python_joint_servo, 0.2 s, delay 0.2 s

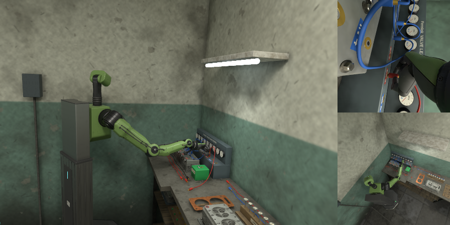R joints 39 29 57 -31 -42, 714 -531 923, 35 -79 -50, 93 33 13, 0, tips 13 37 106, 18 58 109, 7 45 62, -10 43 55. Torso joints 667. Base. Camera -708 -1417 1513, 71 68 -16, 70 -72 5
arm.servo_j([0.684, 0.506, 0.997, -0.534, -0.727])
arm.gripper.move(0.000)
arm.move_thumb(0.013, 0.037, 0.106)
arm.move_index(0.018, 0.058, 0.109)
arm.move_middle(0.007, 0.045, 0.062)
arm.move_ring(-0.010, 0.043, 0.055)
torso.move(0.667)
base.move(0.000, 0.000, 0.000)

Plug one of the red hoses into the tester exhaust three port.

arm.servo_j([0.642, 0.510, 0.973, -0.429, -0.651])
arm.move_thumb(0.021, 0.064, 0.085)
arm.move_index(0.025, 0.029, 0.086)
arm.move_middle(0.007, 0.045, 0.063)
arm.move_ring(-0.010, 0.042, 0.056)
torso.move(0.666)
